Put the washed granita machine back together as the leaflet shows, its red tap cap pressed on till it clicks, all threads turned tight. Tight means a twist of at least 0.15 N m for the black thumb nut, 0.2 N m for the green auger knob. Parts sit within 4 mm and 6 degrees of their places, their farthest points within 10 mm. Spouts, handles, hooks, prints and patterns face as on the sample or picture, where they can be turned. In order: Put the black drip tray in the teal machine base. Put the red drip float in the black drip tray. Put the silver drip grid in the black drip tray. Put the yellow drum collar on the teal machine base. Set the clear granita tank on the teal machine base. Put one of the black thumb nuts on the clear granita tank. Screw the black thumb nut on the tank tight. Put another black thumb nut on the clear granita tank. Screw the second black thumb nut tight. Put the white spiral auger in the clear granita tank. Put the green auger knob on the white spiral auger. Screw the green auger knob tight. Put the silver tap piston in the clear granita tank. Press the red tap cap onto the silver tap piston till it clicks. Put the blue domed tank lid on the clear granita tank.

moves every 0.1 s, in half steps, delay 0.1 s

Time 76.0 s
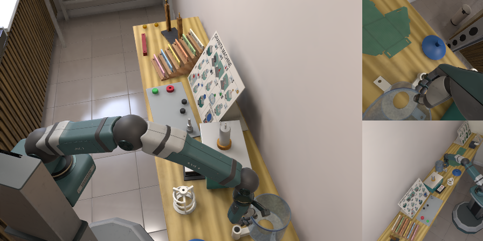C548 R540763369558580515423560480008t515532625i524554626m507556626e453667387

Rt501513496i499497497m499494497
R500496500t501511497
R498490501t500507499i500498500m499496499
R500478500m500496498
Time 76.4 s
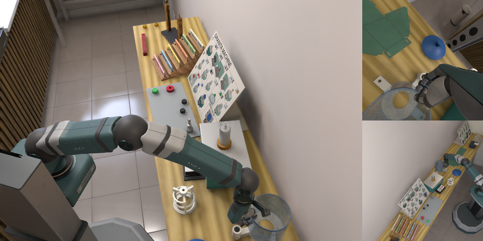C548 R540763369558580515423560480005t515535624i524553624m506556625e453666387

R500466500m500495498
R500460500i499495498m500494497
R498460501t500508497
R498464501t501509497
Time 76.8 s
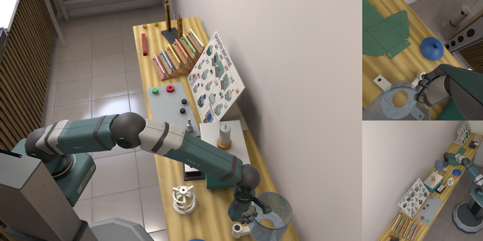C548 R540757369558580515423560480005t515535625i524554625m506556625e451663388

R499470498
R499482498
R500492500
hold
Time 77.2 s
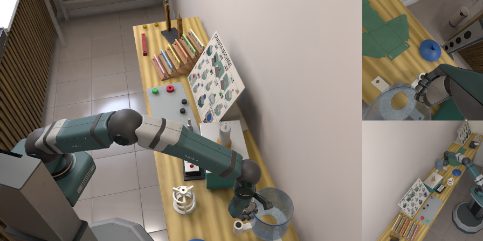C548 R540752368558580515423560480003t515536624i524554625m506556625e450661388

hold
hold
hold
R494490501
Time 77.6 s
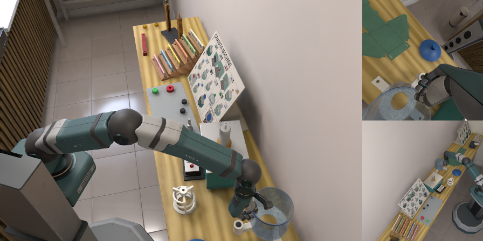C548 R540752369558580515423560480003t516536624i524554625m506556625e450661388

R486480502499498498500
R474464505501496497500
R462450508499494498500
R453434507499486498500
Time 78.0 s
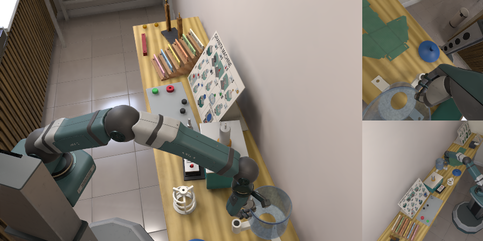C548 R537748369558580516423560478003t516537624i524554625m506555625e446653389

R447426507500476500500t500507498
R447422507500466500500
R450422506500456500500
R457426505500446500500
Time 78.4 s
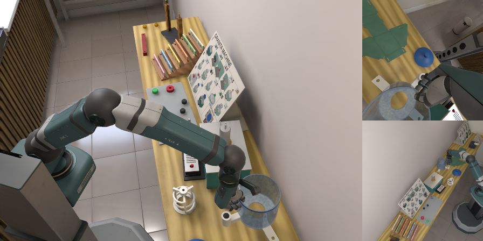C548 R526733371554580527429560464004t516536624i524554625m506555625e435639390

R467432505500440500500
R479438507500436500500
R491444508499434498500
R498452510499432498500
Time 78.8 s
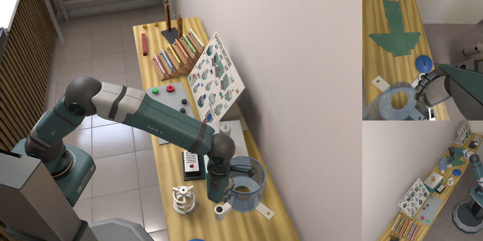C548 R519719373538580547451560437003t515536624i524554625m506555625e428633391

R503456512500434500500
R511460515500434500500
R517464519499432498500
R518468523499432498500
